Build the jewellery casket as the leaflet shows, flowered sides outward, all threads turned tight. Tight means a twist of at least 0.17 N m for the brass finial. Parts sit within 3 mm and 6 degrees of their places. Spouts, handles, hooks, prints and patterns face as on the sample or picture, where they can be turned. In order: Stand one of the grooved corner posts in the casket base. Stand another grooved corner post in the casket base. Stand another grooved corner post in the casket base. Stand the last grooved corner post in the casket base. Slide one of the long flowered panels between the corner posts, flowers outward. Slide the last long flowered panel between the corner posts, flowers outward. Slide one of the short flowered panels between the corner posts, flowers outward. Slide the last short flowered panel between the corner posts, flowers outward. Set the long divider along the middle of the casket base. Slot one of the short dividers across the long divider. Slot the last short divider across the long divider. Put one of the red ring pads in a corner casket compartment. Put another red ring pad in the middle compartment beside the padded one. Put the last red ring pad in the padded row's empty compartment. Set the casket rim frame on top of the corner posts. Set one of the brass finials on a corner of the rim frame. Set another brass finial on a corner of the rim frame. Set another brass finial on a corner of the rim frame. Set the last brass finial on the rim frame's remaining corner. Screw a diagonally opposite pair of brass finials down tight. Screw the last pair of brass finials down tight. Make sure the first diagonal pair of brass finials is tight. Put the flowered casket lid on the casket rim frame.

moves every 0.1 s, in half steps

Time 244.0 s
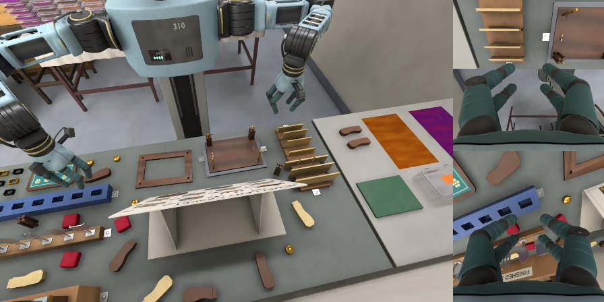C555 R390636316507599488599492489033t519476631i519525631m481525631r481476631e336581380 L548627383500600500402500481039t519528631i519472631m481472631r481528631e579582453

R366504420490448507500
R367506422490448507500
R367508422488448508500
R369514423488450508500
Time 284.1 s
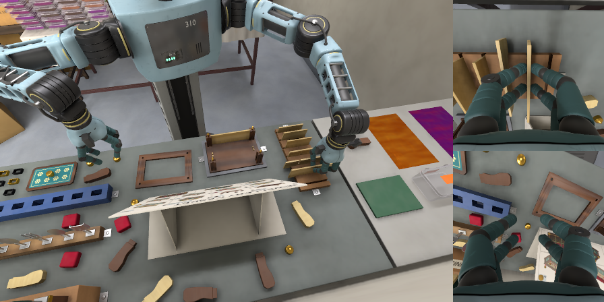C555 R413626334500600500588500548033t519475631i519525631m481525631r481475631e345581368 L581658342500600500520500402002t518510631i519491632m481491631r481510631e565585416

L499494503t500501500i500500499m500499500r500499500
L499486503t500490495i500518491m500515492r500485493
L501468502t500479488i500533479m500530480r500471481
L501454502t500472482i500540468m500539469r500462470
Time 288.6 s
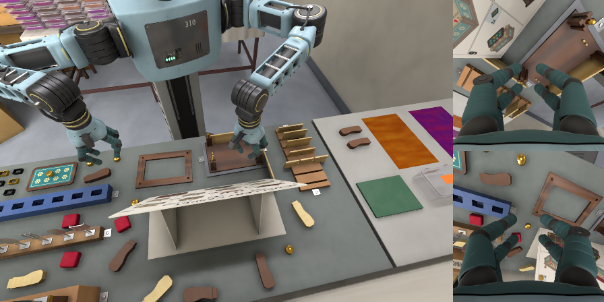C555 R413626334500600500588500548033t519475631i519525631m481525631r481475631e345581368 L520639346508600503416505555020t518518631i519482631m481482631r481518631e558574408

L566520494493408481500t500499500
L563522493491410482500
L561526492491414482500i500501500m500501500r500499500
L551532490490430485500t500499500
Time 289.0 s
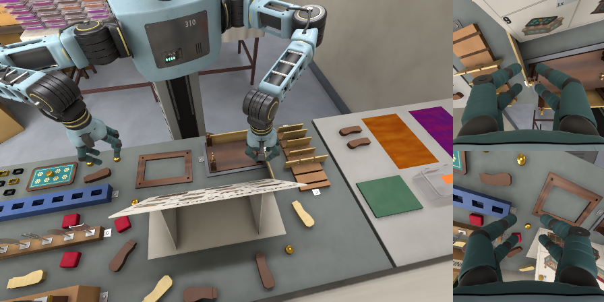C555 R413626334500600500588500548033t519475631i519525631m481525631r481475631e345581368 L531643345516599505401516504019t518518631i519482631m481482631r481518631e559575408

L540538491492450488500
L527542491494470492500
L517544489
L510536493
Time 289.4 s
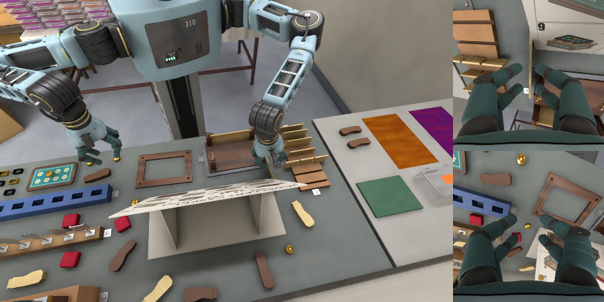C555 R413626334500600500588500548033t519475631i519525631m481525631r481475631e345581368 L537650343520598506404521480018t518517631i519483631m481483631r481517631e557578407

L504520498499498498500
hold
hold
L501498502
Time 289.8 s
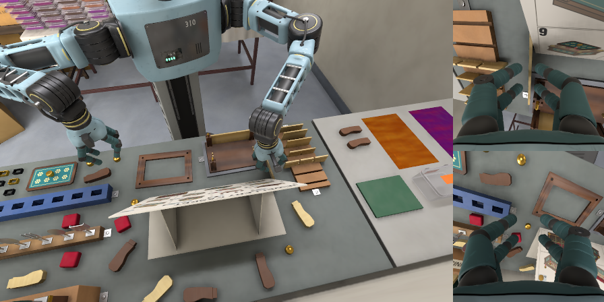C555 R413626334500600500588500548033t519475631i519525631m481525631r481475631e345581368 L537653342521598506405522479018t518517631i519483631m481483631r481517631e557579406

hold
L501502502
L500514504498502501500
L502526504496504502500
L504534504
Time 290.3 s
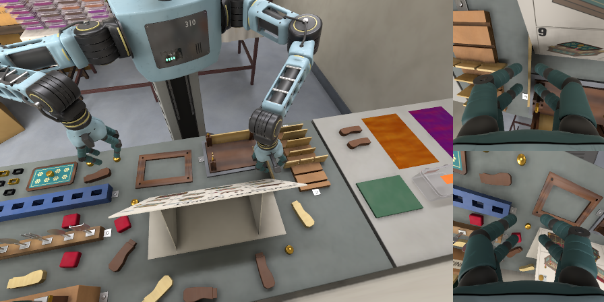C555 R413626334500600500588500548033t519475631i519525631m481525631r481475631e345581368 L537655342521598505404522480018t518517631i519483631m481483631r481517631e557580406

L505532506t500495500i500505500m500504500r500496500e498510496
L504524504
L504512503t500495500i500505500m500504500r500496500
Lt500495500i500505500m500504500r500496500
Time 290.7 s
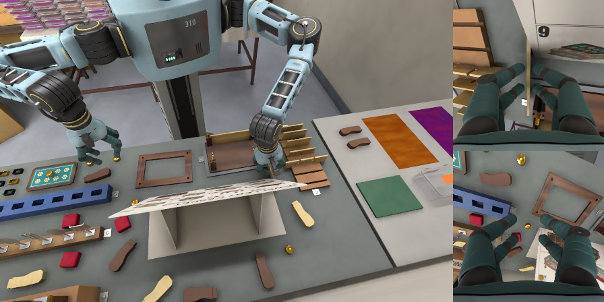C555 R413626334500600500588500548033t519475631i519525631m481525631r481475631e345581368 L538660342521598505404521481009t518512631i519487631m481486631r481514631e557582406

Lt500495500i500505500m500504500r500496500
Lt500495500i500505500m500504500r500496500
L502498504t500499500i500501500m500504500r500496500
L504494504498500505500m500504500r500496500
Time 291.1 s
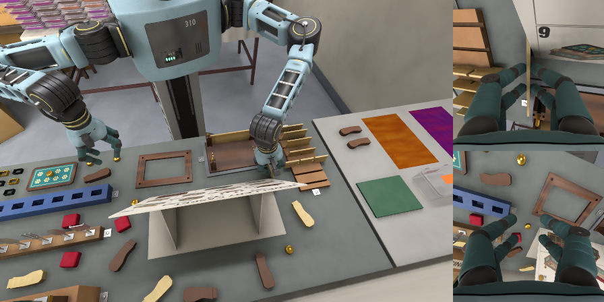C555 R413626334500600500588500548033t519475631i519525631m481525631r481475631e345581368 L538660342521598505404521481002t518509632i519490632m481490631r481510631e557582406

L508488507497500513500i500500499m500499500r500498500
L513474512496500520500t500489495i500515493m500512494r500488494
L514458520494500523500t500479488i500530482m500527483r500473483
L511438530495500525500t500472481i500540469m500539470r500463470
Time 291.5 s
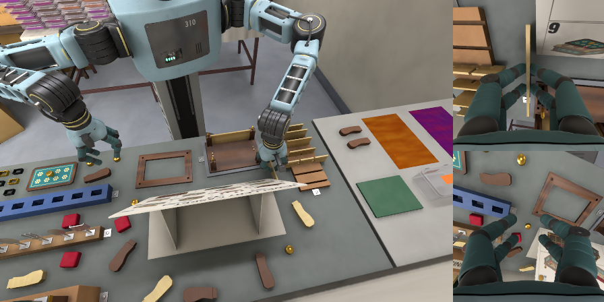C555 R413626334500600500588500548033t519475631i519525631m481525631r481475631e345581368 L540656344512599503403512480000t518507631i519491631m481492630r481507630e562581411

L505424538496500522500t500472481i500540468m500538469r500463470
L501420538497500517500t500473482m500538470r500464471
L498430532498500510500
L497454521
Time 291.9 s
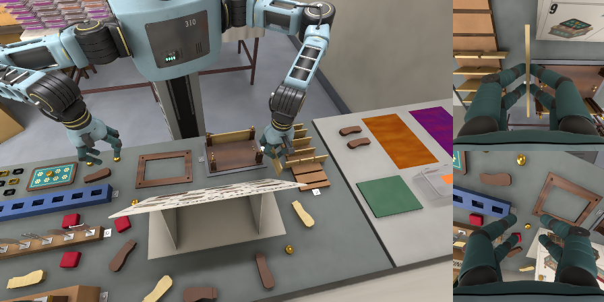C555 R413626334500600500588500548033t519475631i519525631m481525631r481475631e345581369 L540644349501600500402501480000t518506630i519492631m481492630r481507630e568576420

hold
L500492504501500502500
L501498502
hold
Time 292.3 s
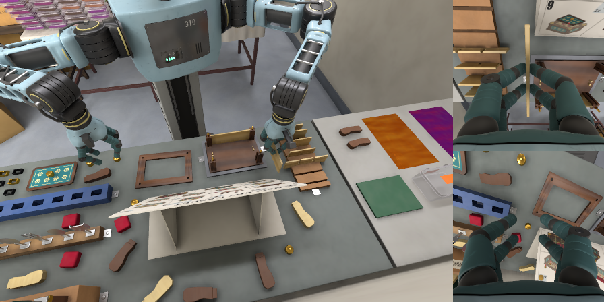C555 R413626334500600500588500548033t519475631i519525631m481525631r481475631e345581368 L540641350500600500402500480000t518506630i519492631m481492630r481507630e569575421

hold
L499480503
L499454503500502500500
L492424502500510500500
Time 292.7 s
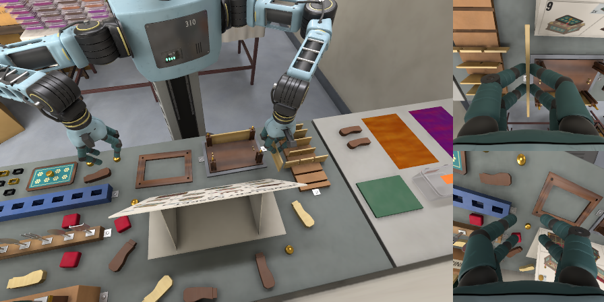C555 R413626334500600500588500548033t519475631i519525631m481525631r481475631e345581368 L540638350499600500402499480000t518506630i519492631m481492630r481507630e569574421

L484404504500524500500
L468414503500546500500
L454444503500568500500
L443476502500582500500e482488478
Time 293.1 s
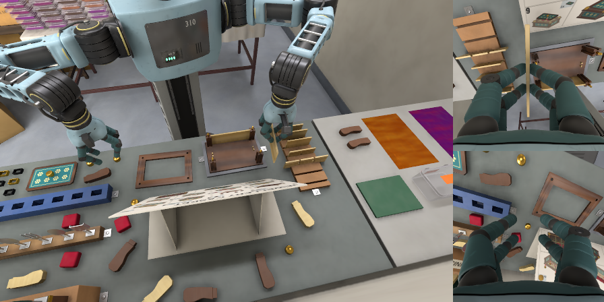C555 R413626334500600500588500548033t519475631i519525631m481525631r481475631e345581368 L535624350500600500400500503000t518506630i519492631m481492630r481507630e567569420

L440496501500588500500e480492474
L440504501497590499500
L438508502498590501500
L438510502500590500500
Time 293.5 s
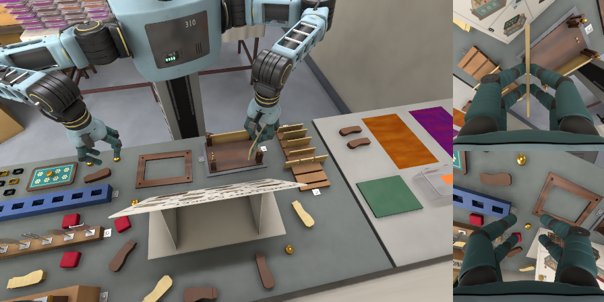C555 R413626334500600500588500548033t519475631i519525631m481525631r481475631e345581368 L524624350500600499416500554000t518506630i519492631m481492630r481507630e564569416

L438512502500590500500
L438520502499590498500t500474483
L439532504498588501500
L448548504498576501500
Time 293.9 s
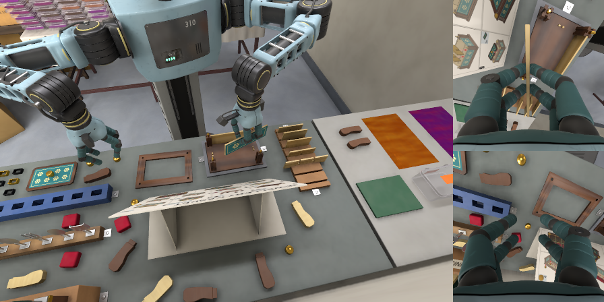C555 R413626334500600500588500548033t519475631i519525631m481525631r481475631e345581368 L514628350500600499455501589000t518506630i519492631m481492630r481507630e561571411

L461562502500560500500
L477566503500536500500
L488562504500518500500
L495542503
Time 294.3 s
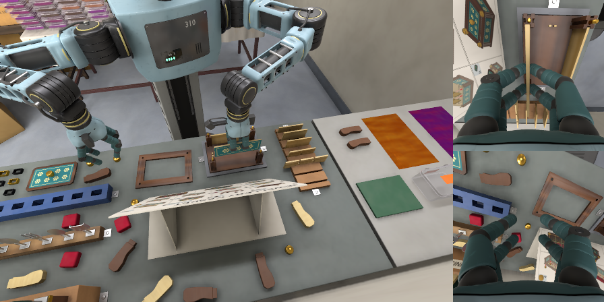C555 R413626334500600500588500548033t519475631i519525631m481525631r481475631e345581368 L508638350500600499480501598000t518506630i519492631m481492630r481507630e558576408

hold
L501506502
hold
hold
L502504504
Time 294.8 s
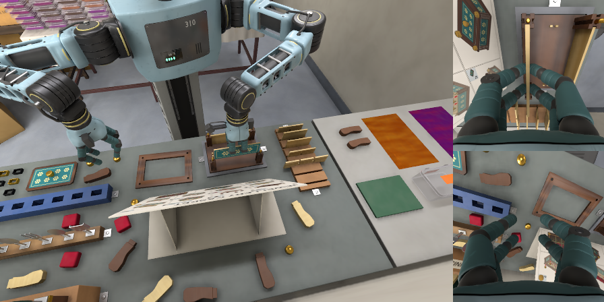C555 R413626334500600500588500548033t519475631i519525631m481525631r481475631e345581368 L508641350500600499481501598000t518506630i519492631m481492630r481507630e558577407

L502510504
L502512504
L501510502
L501508502
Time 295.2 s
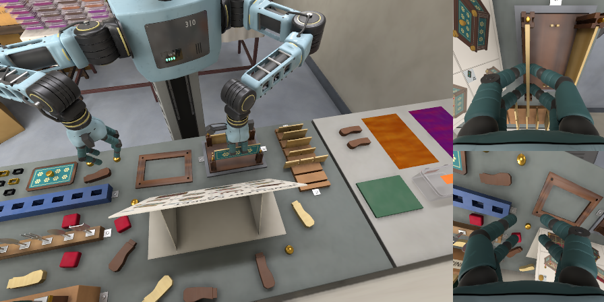C555 R413626334500600500588500548033t519475631i519525631m481525631r481475631e345581368 L508643350500600499481501598000t518506630i519492631m481492630r481507630e558578407

L501508502
hold
hold
hold
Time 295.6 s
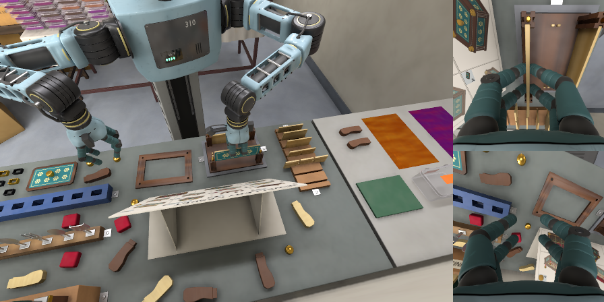C555 R413626334500600500588500548033t519475631i519525631m481525631r481475631e345581368 L508644350500600499481501598000t518506630i519492631m481492630r481507630e558579407

hold
L499514503
L499530503
L499544503
L502546504
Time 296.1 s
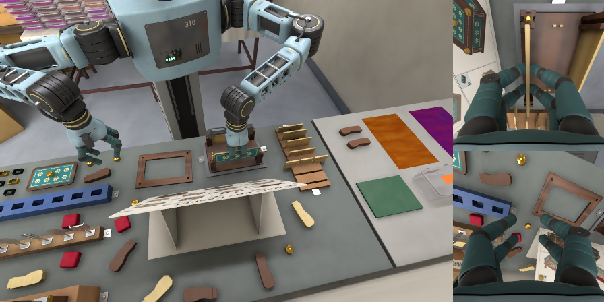C555 R413626334500600500588500548033t519475631i519525631m481525631r481475631e345581368 L508649350500600499481501598000t518506630i519492631m481492630r481507630e558581407

L502542504t500475484i500540467m500538469r500464470
L502536504
L500528504
L501520502
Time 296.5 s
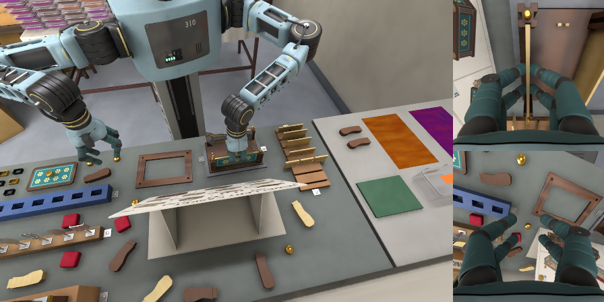C555 R413626334500600500588500548033t519475631i519525631m481525631r481475631e345581368 L508655350500600499481501598000t518506630i519492631m481492630r481507630e557584407

hold
hold
hold
L499502503t500480489i500532478m500531479r500471480
Lt500493497i500512495m500512495r500489495
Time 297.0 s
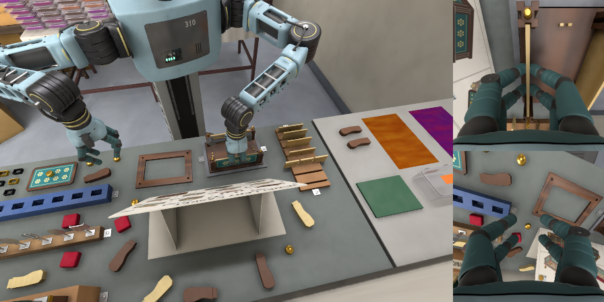C555 R413626334500600500588500548033t519475631i519525631m481525631r481475631e345581368 L508657350500600499481501598000t518507630i519492631m481492630r481507630e557585406

L501500502t500501500i500499500m500499500r500501500
L502496504t500503500i500497500m500497500r500503500
L502476504t500504500i500495500m500495500r500504500e504484503
L501454502t500507500i500494500m500493500r500507500e505472502
L501438502
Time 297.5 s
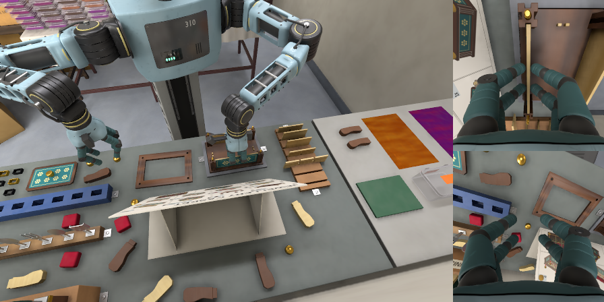C555 R413626334500600500588500548033t519475631i519525631m481525631r481475631e345581368 L508654350500600499481501598009t518512631i519487631m481487630r481512630e558582407

L501440502501500502500m500497501r500504501
L501458502
hold
L501492502
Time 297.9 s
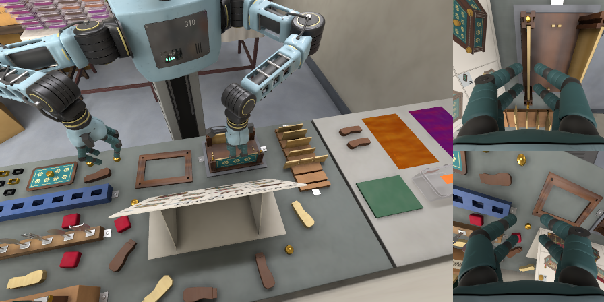C555 R413626334500600500588500548033t519475631i519525631m481525631r481475631e345581368 L508646350499600500481500598016t518516631i519484631m481484631r481516631e558579407

hold
hold
hold
L511472508
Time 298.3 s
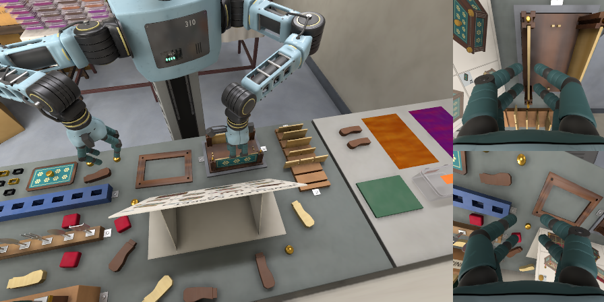C555 R413626334500600500588500548033t519475631i519525631m481525631r481475631e345581368 L508645350499600500481500598016t518516631i519484631m481484631r481516631e558579407

L526448516
L563434536
L597442554
L625460567
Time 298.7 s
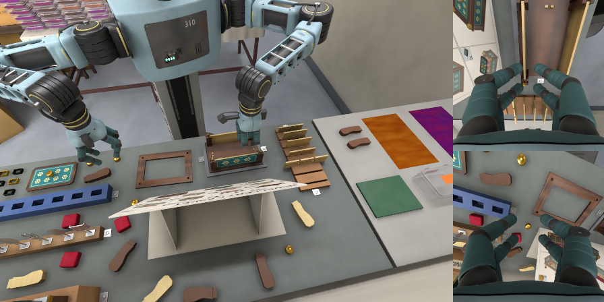C555 R413627334500600500588500548033t519475631i519525631m481525631r481475631e345581368 L519635356499600499481501598016t518516631i519484631m481484631r481516631e565575415

L639478576
L644494577
L644506577e546504622
L644518577
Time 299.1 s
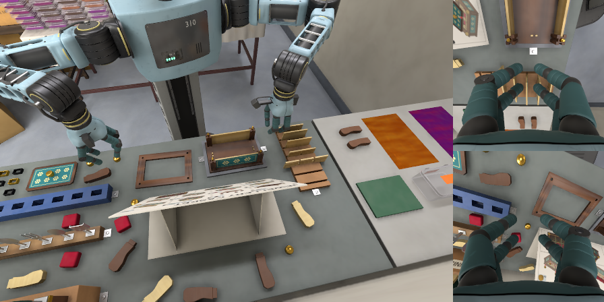C555 R413626334500600500588500548033t519475631i519525631m481525631r481475631e345581368 L544635368499600499481501598016t518516631i519484631m481484631r481516631e575575436

L642528577503498496500
L626550569
L605570557
L569578539502500499500
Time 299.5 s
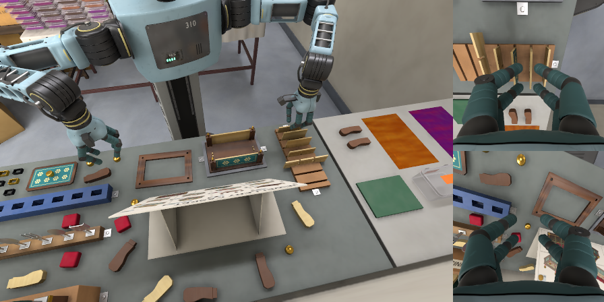C555 R413626334500600500588500548033t519475631i519525631m481525631r481475631e345582368 L564643379499600500480500598016t518516631i519484631m481484631r481516631e579579453

L536570522
L512546510
hold
hold
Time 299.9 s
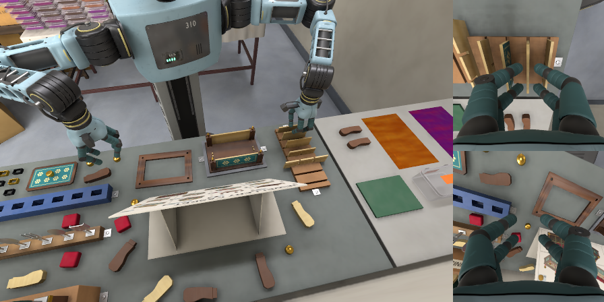C555 R413626334500600500588500548033t519475631i519525631m481525631r481475631e345582368 L567651381500600500480500598016t518516631i519484631m481484631r481516631e579582455

hold
hold
L500514500
L500526500
L500536500
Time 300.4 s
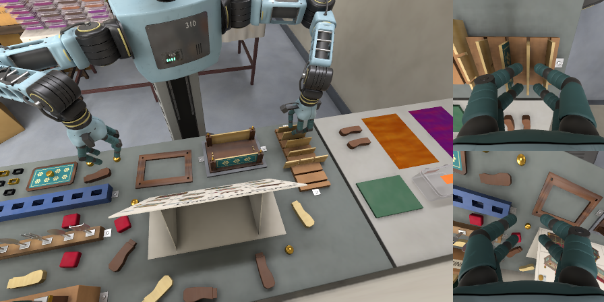C555 R413626334500600500588500548033t519475631i519525631m481525631r481475631e345582368 L567653381500600500480500598016t518516631i519484631m481484631r481516631e579582455

L500534500t500496501i500506500m500506500r500495500
L498526501
L499514503t500495500m500506500r500495500
L499506503t500494500i500506500m500506500r500495500
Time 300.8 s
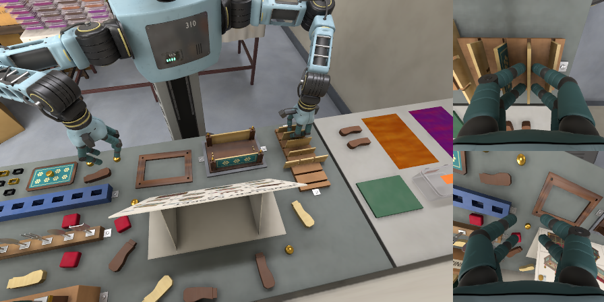C555 R413626334500600500588500548033t519475631i519525631m481525631r481475631e345582368 L567658380500600500480500598007t518512632i519489631m481489632r481512631e579584454

Lt500494500i500506500m500506500r500495500
Lt500494500i500506500m500506500r500495500
Lt500494496i500510495m500510495r500490495
L501496502t500483490i500526484m500526484r500475485
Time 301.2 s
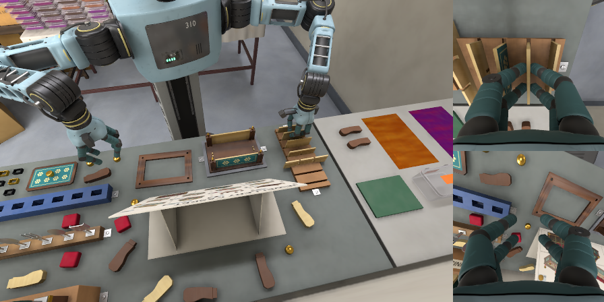C555 R413626334500600500588500548033t519475631i519525631m481525631r481475631e345582368 L567658380500600500480500598001t518508632i519491632m481492633r481509632e579584454

L501488502t500474482i500538470m500538469r500463471
L499468503t500472481i500539467m500540466r500461468e501484506
L499454503t500473482i500538468m500539467r500462469
L499460503
